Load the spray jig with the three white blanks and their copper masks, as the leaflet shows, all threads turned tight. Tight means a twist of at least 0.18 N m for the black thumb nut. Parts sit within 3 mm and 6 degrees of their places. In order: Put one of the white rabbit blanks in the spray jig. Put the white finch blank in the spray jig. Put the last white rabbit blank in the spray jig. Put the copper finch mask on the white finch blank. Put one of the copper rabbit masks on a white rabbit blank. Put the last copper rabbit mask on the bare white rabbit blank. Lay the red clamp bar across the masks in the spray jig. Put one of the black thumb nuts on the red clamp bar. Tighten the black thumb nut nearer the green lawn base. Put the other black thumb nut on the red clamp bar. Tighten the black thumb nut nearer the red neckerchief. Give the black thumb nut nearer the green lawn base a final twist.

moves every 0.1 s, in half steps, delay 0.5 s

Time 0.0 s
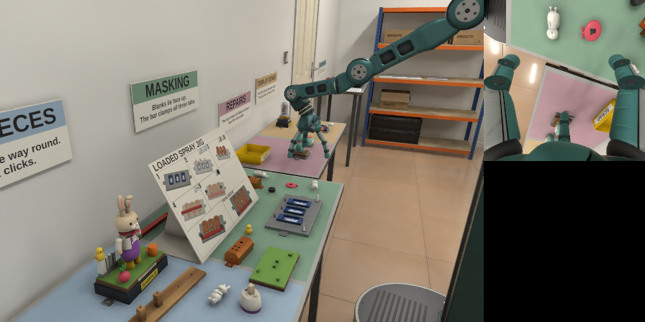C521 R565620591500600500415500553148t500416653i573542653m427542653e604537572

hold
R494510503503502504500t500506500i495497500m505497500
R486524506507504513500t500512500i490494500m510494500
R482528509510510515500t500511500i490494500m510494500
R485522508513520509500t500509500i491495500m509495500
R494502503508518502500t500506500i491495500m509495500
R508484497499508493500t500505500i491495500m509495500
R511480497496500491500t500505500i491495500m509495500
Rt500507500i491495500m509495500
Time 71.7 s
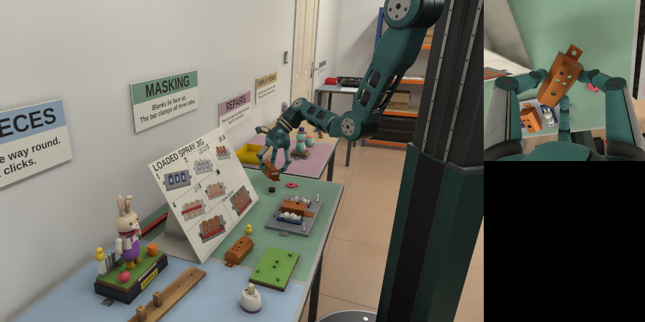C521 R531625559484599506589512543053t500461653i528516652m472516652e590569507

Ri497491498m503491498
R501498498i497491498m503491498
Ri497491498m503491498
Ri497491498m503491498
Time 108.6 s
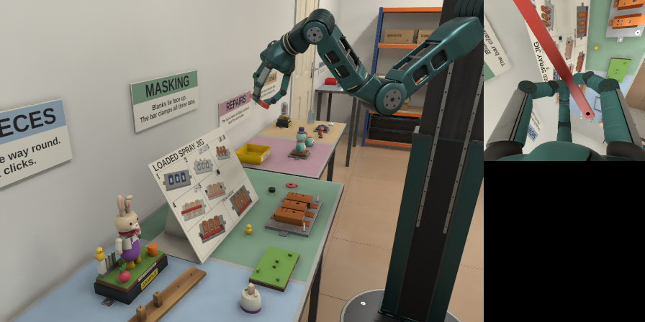C521 R510548495457590507542528414009t500494647i521512652m493504650e591544487

R511606526450574492500
R516606526454576494500
R518602525455578495500
R521592525456578493500
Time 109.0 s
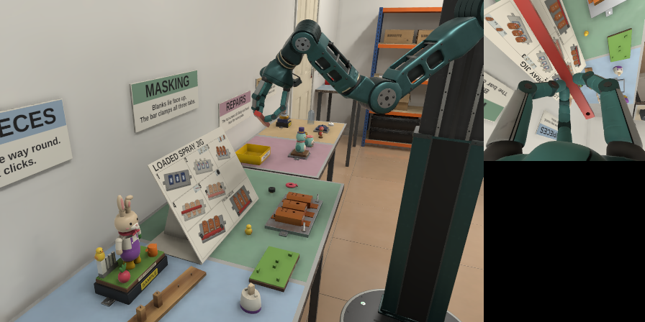C521 R511564499459591491506493400009t500494647i521512652m493504650e592545494

R524580524457578491500
R529572522460580490500
R533564519460580490500
R540556519460580486500
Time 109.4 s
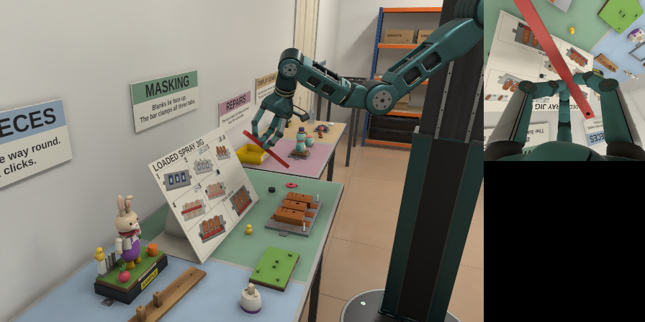C521 R513586504455588481454460421009t500494647i521512652m493504650e595549502

R545550517461580484500
R553546515461578480500
R561546512461576475500
R569542511463576471500
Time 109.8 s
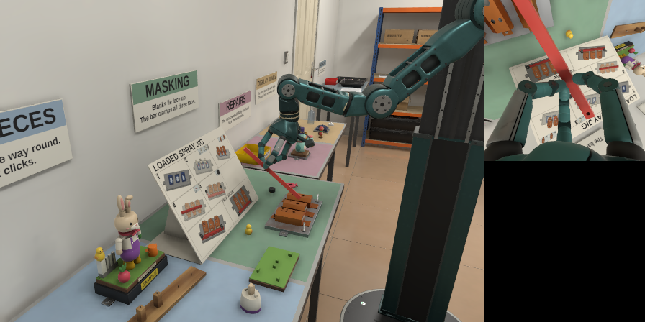C521 R519604509450585482419447475009t500494647i521512652m493504650e600553508

R574542510465576468500
R579542510466574462500
R583542510468572458500
R579538510474566459500
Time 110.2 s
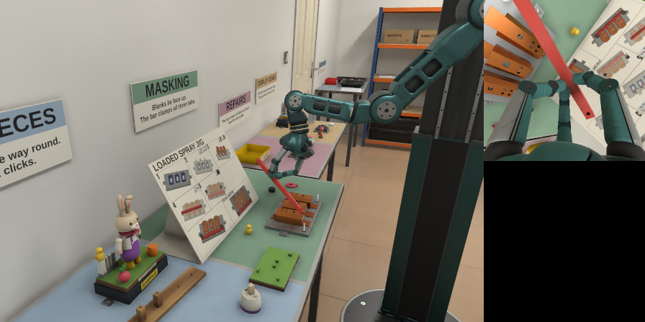C521 R529615512452587487417460539009t500494647i521512652m493504650e608559513

R571534508478558461500
R554526504483544468500
R539520503489530478500
R520510501495516488500
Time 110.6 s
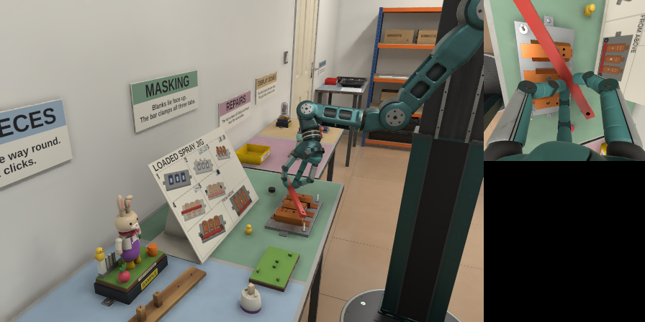C521 R545624514468594486446494584009t500494647i521512652m493504650e618564515

R506502501
hold
hold
R502504501500498500500
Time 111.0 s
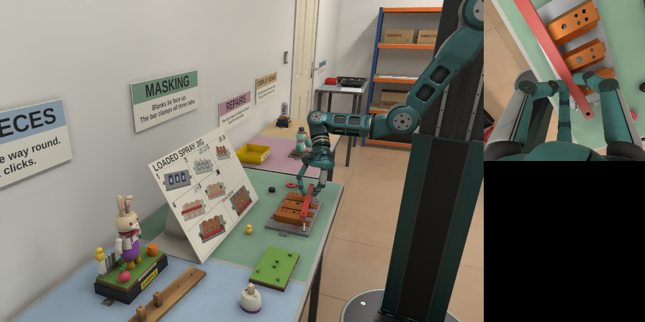C521 R559631515487597481484517597009t500494647i521512652m493504650e624567516

R504510502
R501512503
R499512502
R500512500
R501512498
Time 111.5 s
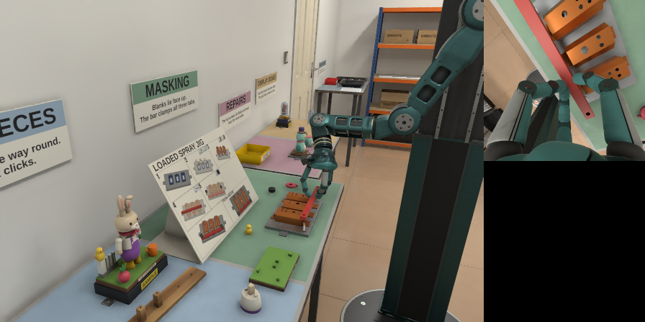C521 R561632515489597480488519598009t500494647i521512652m493504650e624567516

R500510500
R500510500
hold
hold
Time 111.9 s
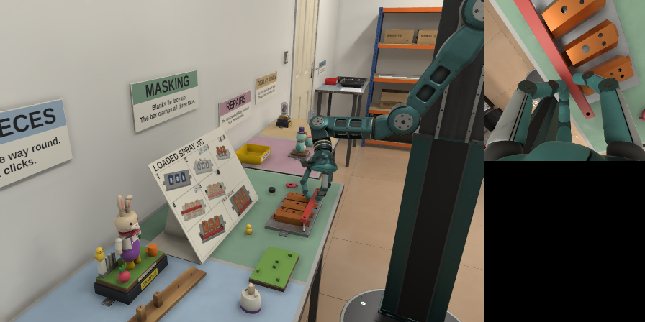C521 R561635516489597480488519597009t500494647i521512652m493504650e623567517

hold
hold
R501508498
R503514499
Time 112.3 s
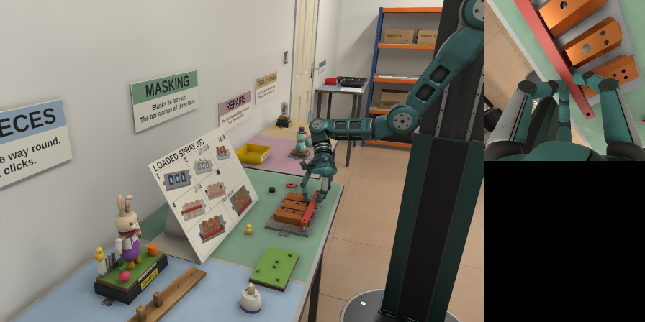C521 R562637516489597480488519597009t500494646i521512652m493504650e623566517

R500518500
R500518500
R500514500
R500510500
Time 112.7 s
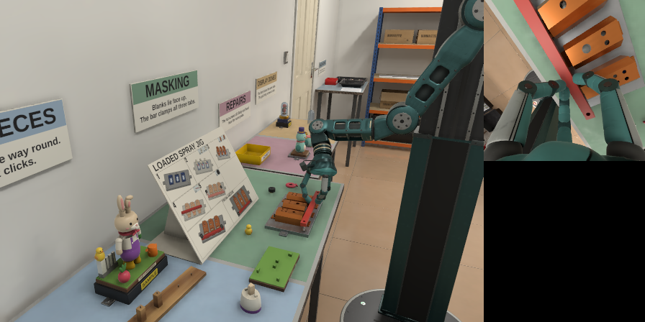C521 R561637516489597480488519597009t500494646i521512652m493504650e623566517

R500508500498500499500
hold
hold
R500500500500500500500
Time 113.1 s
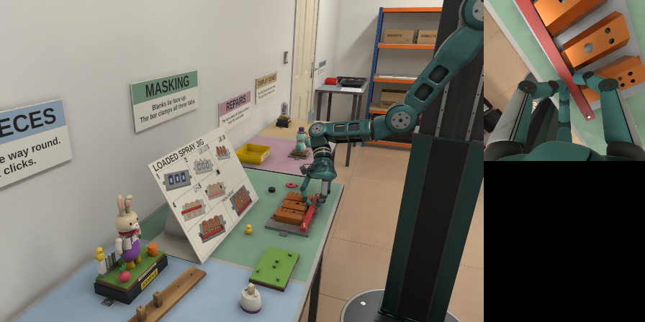C521 R562641516489597480488519597009t500494646i521512652m493504650e622566518

hold
hold
hold
R500500500500500500500
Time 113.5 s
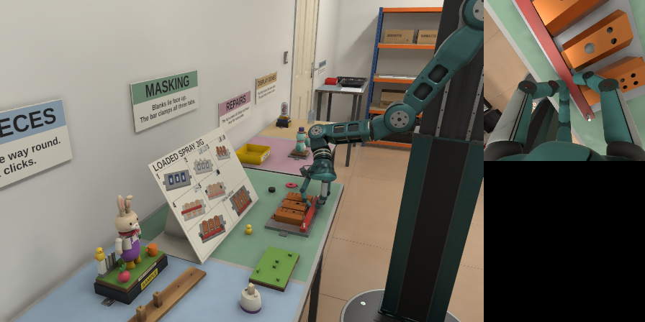C521 R562642516489597479487519597009t500494646i521512652m493504650e621565518

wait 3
Rt500506496
Rt500502498i476486487m516491487
R500502500t500489502i489494494m500500496
R500504500t500476505i504502499m482511501
Rt500474506i508505500m477513503
Rt500482504i510506501m477513503
Ri510506501m488507501
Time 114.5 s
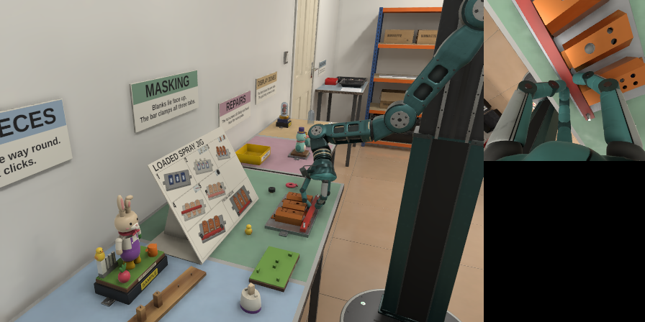C521 R562642516489597480487519597009t500494646i521512652m493504650e621565518

Rt500498500m497502500
Ri505503501m501499500
hold
hold
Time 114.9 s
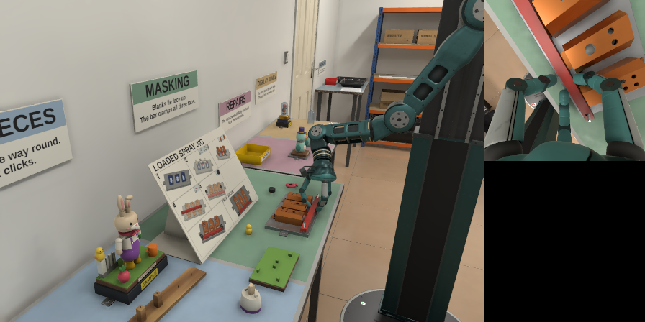C521 R561642516489597480487519597041t500470652i525514651m476514652e621565518

R499486502
R501464503
R499446488505502496500i500500501
R500436466516504490500i497499500
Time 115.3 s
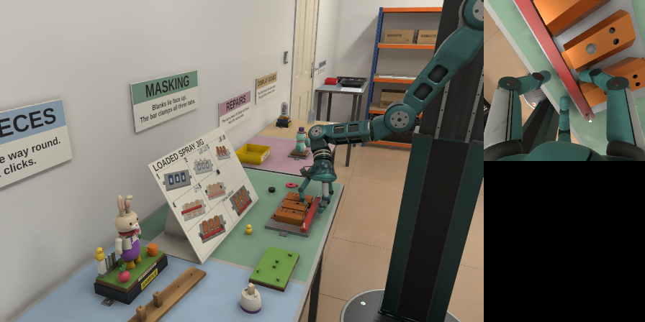C521 R562642515489597480487519597053t500466652i531518652m470517652e621565518

R501446437520508492500
R503468413517512498500i497498499
R504488416510514503500
R506500437503512508500
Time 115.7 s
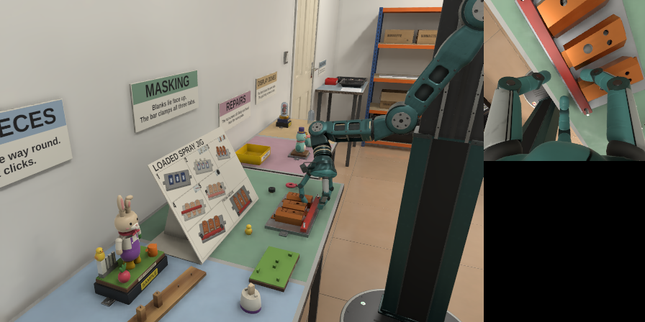C521 R561636515490598481487518598055t500466652i533519653m470517652e623567516

R504502466500508509500
R502502488
hold
hold
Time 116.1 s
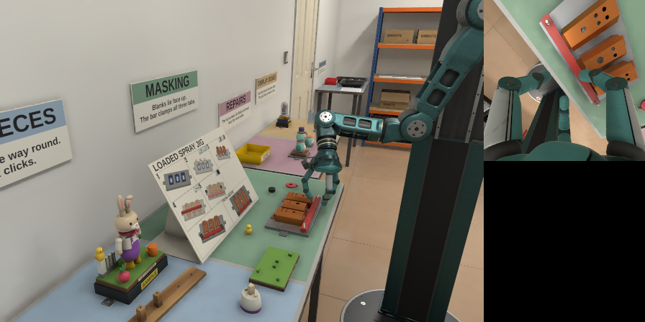C521 R562628500492599494496506600052t500466652i530517653m470517652e630571507

hold
B501500498
B504500493
B507500485
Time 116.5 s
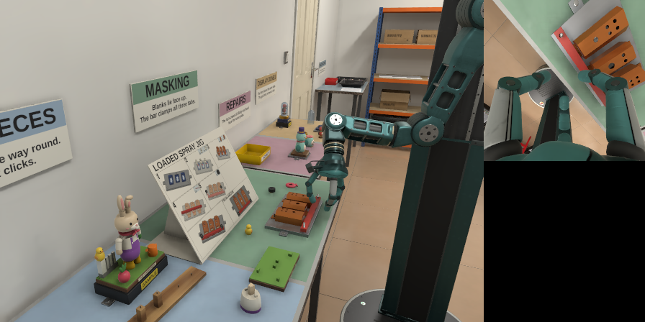C521 R562628496488599495499505600052t500466652i530517652m470517652e634572505

B511500477
B515500470
B519499463
R498500499 B522499456
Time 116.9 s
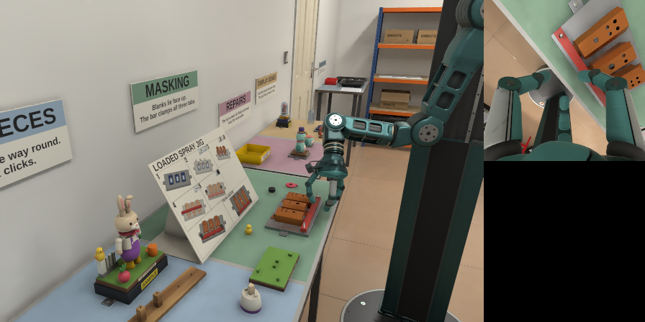C521 R562628496488599494499506600052t500466652i530517652m470517652e634572505

B526499450
B529499444
B531498438
B533498433
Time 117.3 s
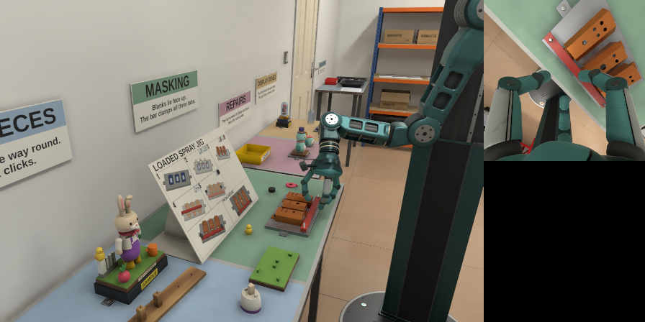C521 R557628499487599495508506600052t500466652i530517652m470517652e630572502

B536498430
R499500502 B539497425
B540497421
B541497419
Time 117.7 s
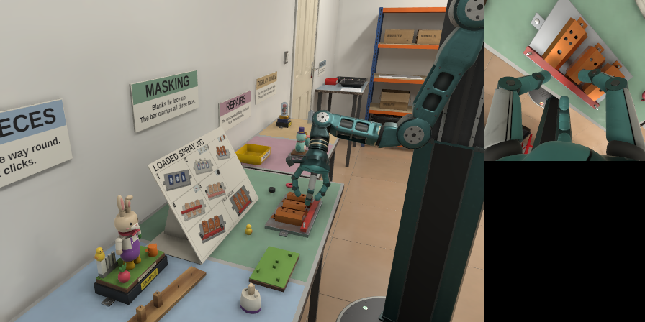C521 R549628507487599498524506597052t500466652i530517652m470517652e621572498

B542496418
B544496415
B544496416
B544496416
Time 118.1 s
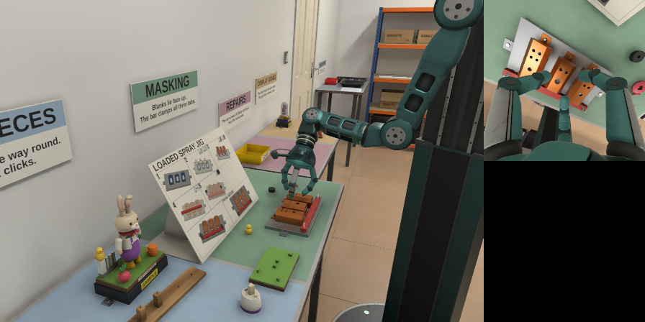C521 R540628520486599501545506589052t500466652i530517652m470517652e608572496

B543496416
B543496417
B543496419
B541496422
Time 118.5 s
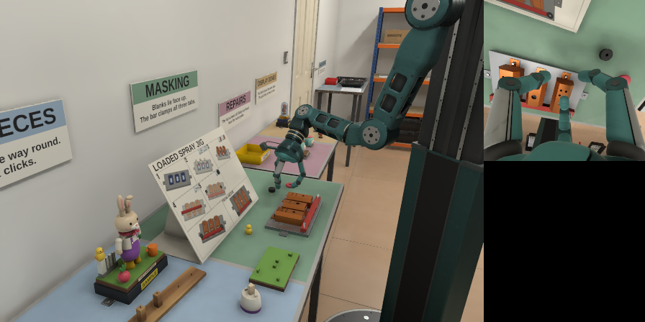C521 R533628537487599504565506575052t500466652i530517652m470517652e593572496

B539497425
B537497429
B536497432
B533497436
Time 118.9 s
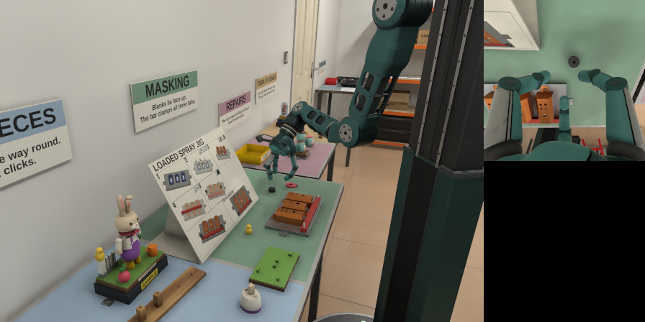C521 R531628555488599507582506557052t500466652i530517652m470517652e579572500

B530497442
B527498449
B524498455
R501500498 B521498461
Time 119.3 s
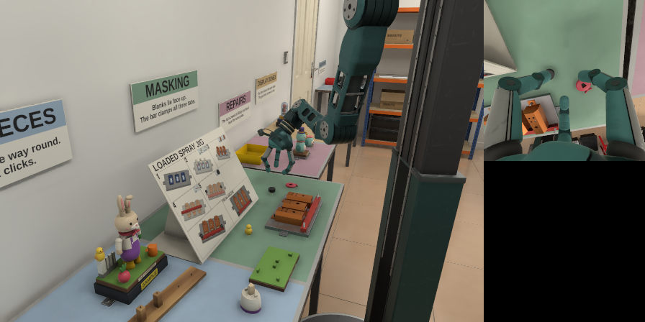C521 R533628570490599509593506537052t500466652i530517652m470517652e567572507

B517498467
B514499474
B510499481
B506499487
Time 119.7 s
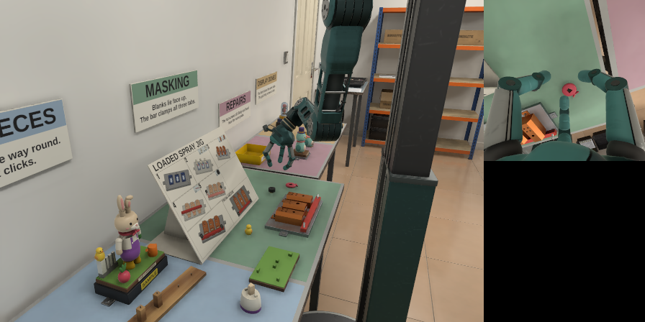C521 R536628581492599511597506522052t500466652i530517652m470517652e560572513

R498500499
hold
hold
hold
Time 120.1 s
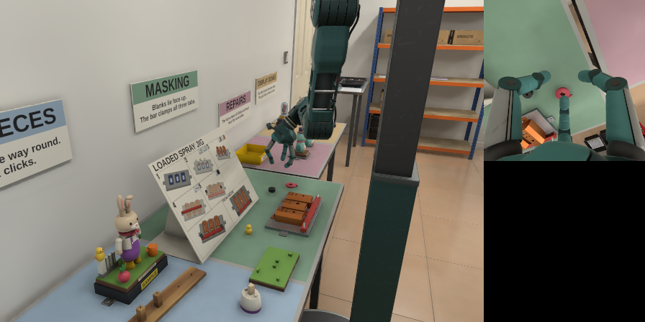C521 R538628587493599511599506514052t500466652i530517652m470517652e556572517

R500500500
hold
hold
hold
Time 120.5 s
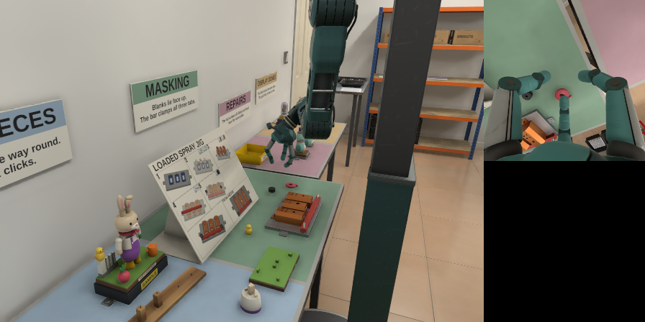C521 R538628587493599512599506513052t500466652i530517652m470517652e556572517

R480494496496496498500 B500500500
R455492492493492496500
R427492489491490495500
R406496485488488496500
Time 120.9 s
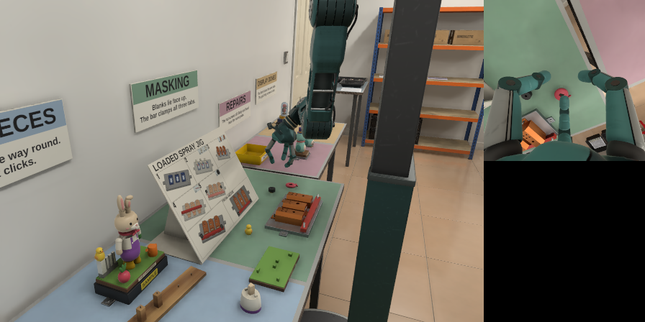C521 R539628587493599512599506512052t500466652i530517652m470517652e556572517

R392498482490486497500
R385500478493484496500
R382500474495484497500
R381498473495486497500
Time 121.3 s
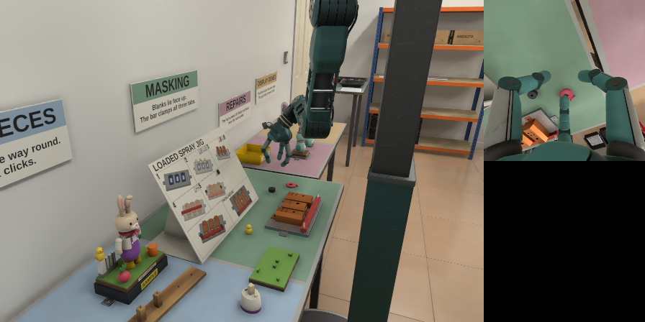C521 R530627586495600507598504517052t500466652i530517652m470517652e554571519

R382500474492488498500
R384502475492488498500
R396510475496490500500
R411518471499490502500
